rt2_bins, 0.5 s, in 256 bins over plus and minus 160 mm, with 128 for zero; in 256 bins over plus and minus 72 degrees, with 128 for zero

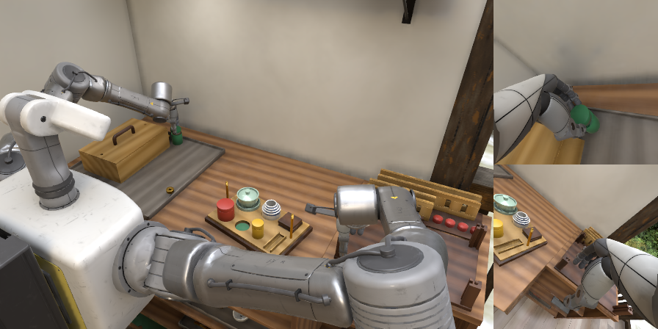R 447 -442 176, 0 0 -100, 100 9 0, 70, tips 12 8 134, 25 94 136, 6 94 135, -11 94 131. L 830 399 81, 5 -3 -100, -77 -64 -2, 38, tips 14 -21 134, 26 -75 135, 7 -74 135, -11 -47 60. Base. Camera -247 -572 866, 71 41 -57, 49 -87 -2

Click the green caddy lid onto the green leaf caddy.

0 128 128 128 128 128 128 83 128 128 128 128 128 128 128 128 128 128 128 128 128 128 122 128 128 128 199 128 129 128 128 128 128 128 128 128 128 128 128 128 128 128
